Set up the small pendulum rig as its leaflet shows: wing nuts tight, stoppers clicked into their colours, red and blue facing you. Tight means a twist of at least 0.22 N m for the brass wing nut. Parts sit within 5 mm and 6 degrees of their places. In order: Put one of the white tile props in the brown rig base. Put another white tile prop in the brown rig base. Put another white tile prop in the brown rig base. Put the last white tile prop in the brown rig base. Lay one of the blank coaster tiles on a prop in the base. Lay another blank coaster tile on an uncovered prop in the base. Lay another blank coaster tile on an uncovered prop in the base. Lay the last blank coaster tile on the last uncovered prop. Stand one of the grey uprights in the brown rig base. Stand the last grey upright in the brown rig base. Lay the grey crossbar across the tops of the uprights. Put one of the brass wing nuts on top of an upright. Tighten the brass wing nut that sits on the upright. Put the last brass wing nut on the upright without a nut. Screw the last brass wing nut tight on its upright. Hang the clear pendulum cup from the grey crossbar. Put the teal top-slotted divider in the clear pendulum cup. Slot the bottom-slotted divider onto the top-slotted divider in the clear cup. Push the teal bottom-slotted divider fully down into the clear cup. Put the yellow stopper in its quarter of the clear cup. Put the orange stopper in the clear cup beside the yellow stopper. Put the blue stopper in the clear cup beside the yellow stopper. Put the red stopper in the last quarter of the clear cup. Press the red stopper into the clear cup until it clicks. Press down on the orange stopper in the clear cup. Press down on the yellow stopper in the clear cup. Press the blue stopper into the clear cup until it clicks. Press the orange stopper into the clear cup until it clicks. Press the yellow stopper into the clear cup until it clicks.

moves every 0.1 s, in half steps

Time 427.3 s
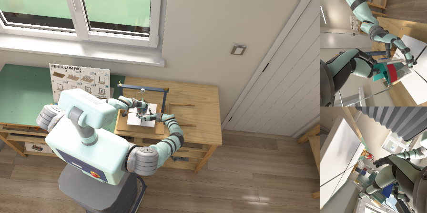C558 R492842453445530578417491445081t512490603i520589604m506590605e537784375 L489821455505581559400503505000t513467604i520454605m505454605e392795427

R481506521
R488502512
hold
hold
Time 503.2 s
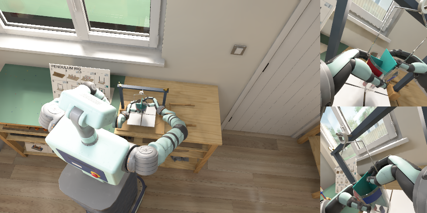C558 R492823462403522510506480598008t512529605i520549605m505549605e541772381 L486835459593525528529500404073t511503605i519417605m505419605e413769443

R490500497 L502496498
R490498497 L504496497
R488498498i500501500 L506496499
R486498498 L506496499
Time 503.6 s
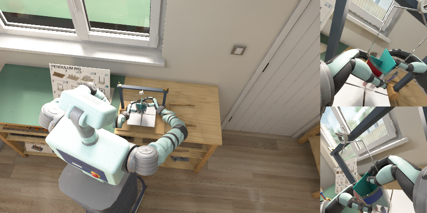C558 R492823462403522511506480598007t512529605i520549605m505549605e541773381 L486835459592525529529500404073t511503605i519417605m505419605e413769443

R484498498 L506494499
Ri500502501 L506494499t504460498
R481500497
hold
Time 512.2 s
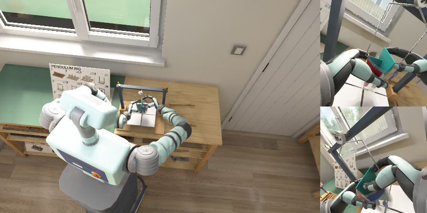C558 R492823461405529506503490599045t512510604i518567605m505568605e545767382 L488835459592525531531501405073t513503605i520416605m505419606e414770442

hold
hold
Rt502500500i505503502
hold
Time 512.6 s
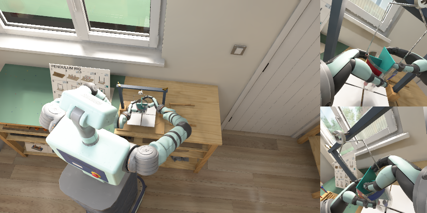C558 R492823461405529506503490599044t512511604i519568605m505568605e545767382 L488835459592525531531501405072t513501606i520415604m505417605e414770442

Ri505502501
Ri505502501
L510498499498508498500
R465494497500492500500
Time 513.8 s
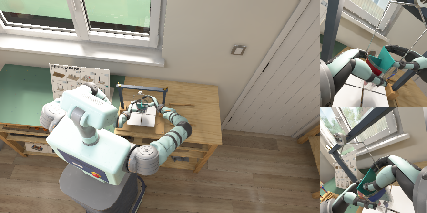C558 R492822461404529505502490599046t511509605i521568605m505568605e545766382 L488835459593525527528501404073t513500606i520414604m506416604e414769443

R459496496500490500500i503500501
Rt502506499i500497500m500497499
Rt502512499i499494500m500494499
Rt502514498i499493500m500494499
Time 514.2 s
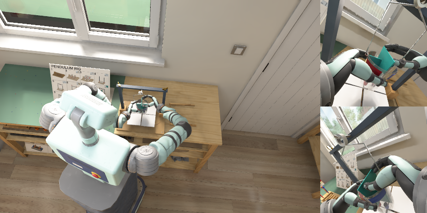C558 R491821461404529504502490599039t511513604i519567604m505564605e544766383 L488835459593525527528501404073t513500606i519414604m505416604e414769443

Rt502510499i500496501m500498500 L512498500
Rt502504500i501497501m500501500
Rt502498500i501498501m500503500
Rt501496501i501499501
Rm500503501
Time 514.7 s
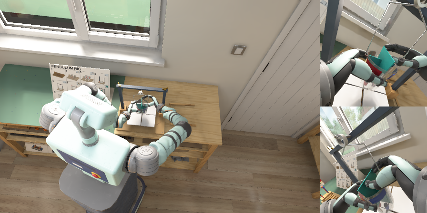C558 R491821461404529504501489599035t511518604i519567604m505565604e544766383 L488835459593525527527501404073t513500606i519414604m505416604e414769442

Rt501495501i501500501
hold
R469502494t501494501 L508496499
R475502494 L506496499500504500500
R483502492m500502500 L502496502500502500500
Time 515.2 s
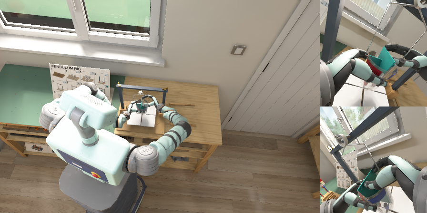C558 R491821461404529504501489599039t512515604i519567604m505566605e544766383 L488835459593525527528501404072t513500606i519414604m505416604e414769443

R489502494500496498500t501497500i501500501m500501500 L500496500
R495502495t501497500i501499501m500501500 L498496500500502498500
R501502494498498500500 L496496501
R507500495 L494496499500500500500
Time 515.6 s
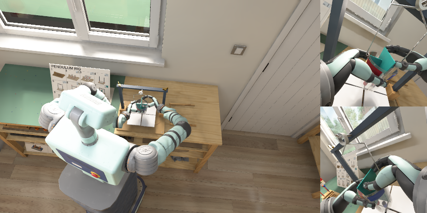C558 R492822460404529503500490599044t513511605i520569605m505568605e545766382 L487835459593525528529500404072t512501606i520415604m505417604e413770443

R512498496500500500500 L492496499500498500500t503458496m499522498
R508496497
hold
R500496498
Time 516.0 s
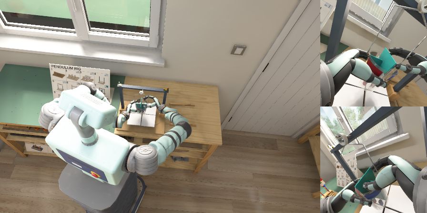C558 R494822460404529503500490599044t513511605i520568606m505568605e545766382 L486835459592525529529501404072t512501606i520415605m505417604e413770443

hold
Lt505457496i499525501
hold
hold
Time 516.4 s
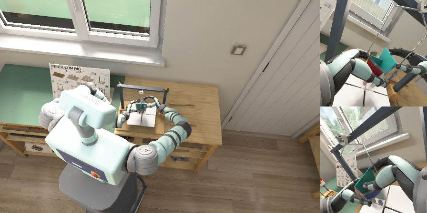C558 R494822460404529503500490599044t513511605i520568606m505568605e545766382 L486835459592525529529501404072t512501606i520415605m505417604e413770443

hold
hold
R495496497494500503500t500495500i500505500m500505500
R493494497487502508500t500492500i500508500m500508500
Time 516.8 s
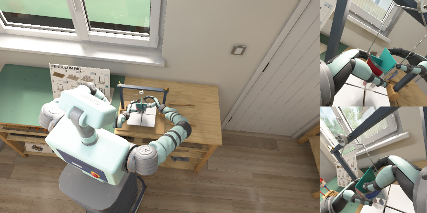C558 R494822460404527503501493600049t513508605i520570606m506570605e545766382 L486835459592525529529501404072t513501606i520415605m505417604e413770443

R494492499485502510500
R496492499485502510500e494492511
R496494499485502510500e494492511
R494494499487502510500
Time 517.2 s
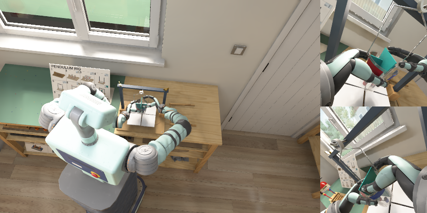C558 R493821460402519501502505600060t513503605i520575606m506575605e544764384 L486835459592525529529501404072t513501606i520415605m505417604e413770443

R493494497487502510500
R495492497485502510500 L498496498500500498500
R495492497485500508500
R493494497487500508500
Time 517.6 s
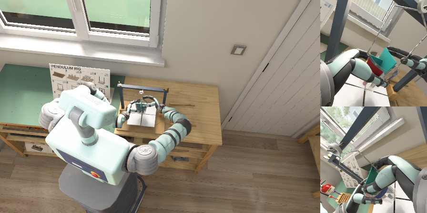C558 R492820460401512501502516599060t513503605i520575606m506575605e544763384 L486835459593525528529500404072t513501606i520415605m505417604e413770443

R496494499493502505500
hold
R498496498500500500500
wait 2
R495498497
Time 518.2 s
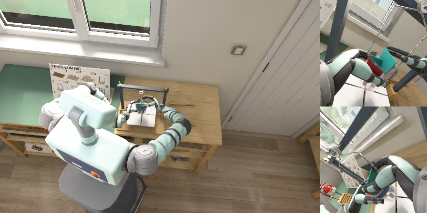C558 R492820460401511501503518598060t513503605i520575606m506575605e544762385 L486835459593525528529500404072t513501606i520415605m505417604e413770443

R491498495
R489496496 L500496498500502500500
R490494497 L502496498
R486494498 L504496497500504498500
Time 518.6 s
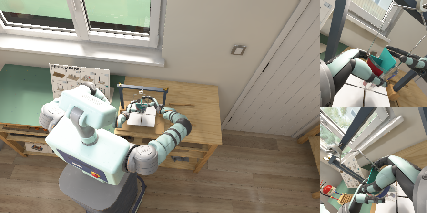C558 R491819460401511501503518598060t513503605i520576605m505576605e545762384 L486835459593525528529501404072t513501606i520415604m505417604e413769443

R481496497 L506498497
R479496497 L506498497500506500500
R477496497 L508498497
R473494498 L508496497498506498500
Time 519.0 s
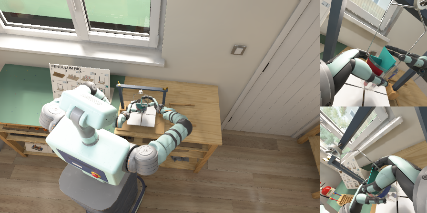C558 R491819460401511503505518598060t513503605i520576605m505576605e545762384 L487835459593525527527501404072t515501606i519414604m505417604e413769443

R469494496 L510496497498508498500
R465494497 L512498496
R463494497i501499500 L512498496500510498500
R459492496m501499502 L514496496t500459496i499527502m500524499
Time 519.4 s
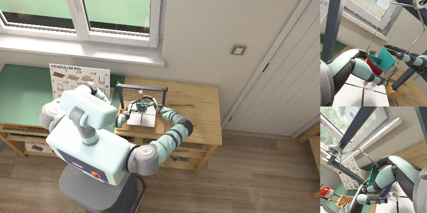C558 R490819460401512505507518598061t513503605i519577605m505576604e546762383 L488835459593525525526500403072t515499606i519413604m505415604e413769443

R457492496i501498500 L514496498500510498500
R457494496
Ri502497501
Rm502498503
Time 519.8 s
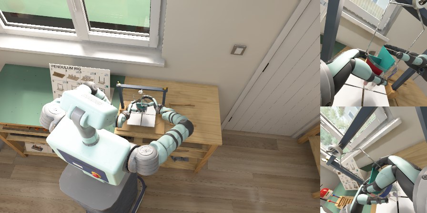C558 R490819460401512506508518598061t513503605i519577605m505577604e546762383 L488835459593525526526501403072t515499606i518413604m504415604e413769443

hold
Rm502498503
Ri502496501
Rm502498503
hold
Rm502497504
hold
Ri501496501
R455492495 L515498494498512498500
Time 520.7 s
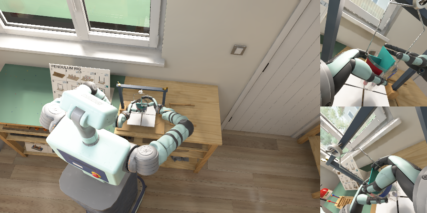C558 R490819460401513506508518598059t513503605i521573606m505576605e546762383 L487835459593525526526501404072t515499606i518412603m505415603e413769443

R453490495i499501500
R451490495i499503499 L518498495498514498500
R449490495 L518498495
R447490496 L519498493
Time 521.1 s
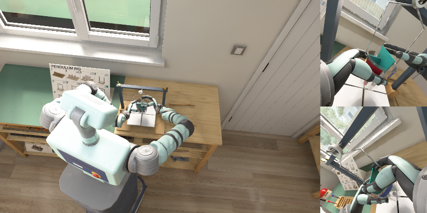C558 R489819460401513506509518598060t513503605i520575605m505576605e547761383 L488835459594526524525501403073t515498606i518412603m504414603e413768443

R445490496 L519498493497514496500
hold
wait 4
Rm504498505
hold
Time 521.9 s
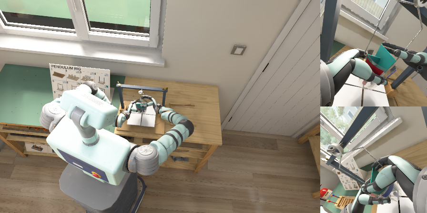C558 R489819460401513506509518598060t513503605i520576605m505575605e546762383 L488835459594525523524500403073t515498606i518412603m504414603e413768443

Rm504499505
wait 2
R461490496 L513496494
R467492497 L512496496
R473492498 L510498497
